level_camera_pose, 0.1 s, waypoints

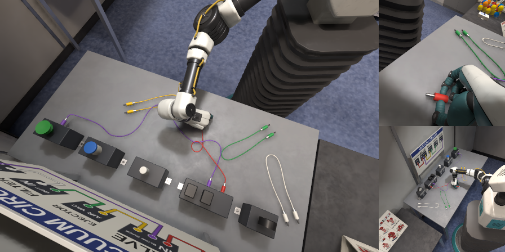R 59 723 315, 9 94 33, 97 0 -26, 2, tips 19 33 105, 20 56 107, 6 44 71, -10 40 63, -21 39 57. Base. Camera 718, 0 94 35, 100 0 0
R515681329509594533597500474002t500500500i500500500m500500500r500500500l500500500 B500500500

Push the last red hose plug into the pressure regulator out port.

R515676329509594533597500474000t500507497i501490496m500500495r500500495l501501497 B500501500
